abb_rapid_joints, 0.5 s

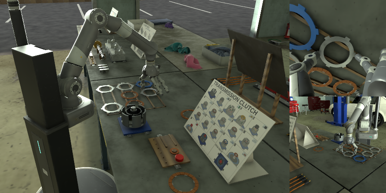R joints -2 30 -22 100 -4 61 53, 594 -142 885, 0 -1 -100, -7 -100 1, 111, tips 0 -68 175, 30 125 157, 0 66 178, -30 124 157. Torso joints 671. Base. Camera -612 -1086 1601, 69 57 -45, 64 -77 0
MoveAbsJ [-2.3,30.3,-21.7,100.0,-3.7,61.0,53.0], vmax, fine, tool0;
g_MoveTo 111.0;
Set_thumb [0.0,-68.0,175.5];
Set_index [30.3,124.7,156.8];
Set_middle [0.0,66.2,178.3];
Set_ring [-30.3,124.4,156.7];
Set_torso [671.5];
Set_base [0.0,0.0,0.0];

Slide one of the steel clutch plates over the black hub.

MoveAbsJ [-2.2,30.7,-21.6,100.2,-3.3,60.3,53.1], vmax, fine, tool0;
g_MoveTo 100.5;
Set_thumb [0.0,-64.1,176.5];
Set_index [30.3,119.7,160.8];
Set_middle [0.0,58.2,179.3];
Set_ring [-30.3,120.4,160.2];
Set_base [0.1,0.0,0.0];
